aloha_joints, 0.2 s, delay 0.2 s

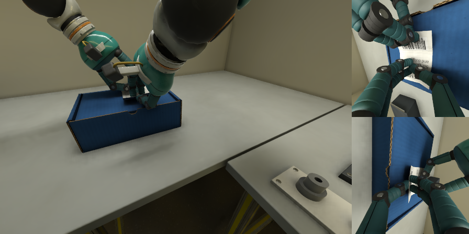R joints 115 39 -119 116 22 -48 117, 516 10 925, 68 35 -65, 57 30 76, 0, tips 0 -8 145, 12 4 146, -12 4 146. L joints 113 38 -124 69 -10 40 102, 578 23 923, 4 -57 -82, -7 82 -57, 0, tips 0 5 144, 12 -3 146, -12 -3 146. Torso joints 474. Base. Head -11 31. Camera 196 -18 1049, 84 -17 -52, -20 -98 0
[1.967, 0.663, -2.172, 1.211, -0.168, 0.705, 1.774, 0.00, 0.000, 0.005, 0.144, 0.012, -0.003, 0.146, -0.012, -0.003, 0.146, 2.013, 0.681, -2.078, 2.028, 0.383, -0.836, 2.041, 0.00, 0.000, -0.008, 0.145, 0.012, 0.004, 0.146, -0.012, 0.004, 0.146, 0.474, 0.000, 0.000, 0.000, -0.200, 0.549]

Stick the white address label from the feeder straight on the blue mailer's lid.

[1.943, 0.652, -2.169, 1.197, -0.171, 0.695, 1.763, 0.00, 0.000, -0.011, 0.135, 0.012, 0.012, 0.138, -0.012, 0.013, 0.138, 2.014, 0.679, -2.079, 2.024, 0.386, -0.833, 2.039, 0.00, 0.000, 0.009, 0.137, 0.012, -0.013, 0.137, -0.012, -0.012, 0.138, 0.474, 0.000, 0.000, 0.000, -0.197, 0.549]
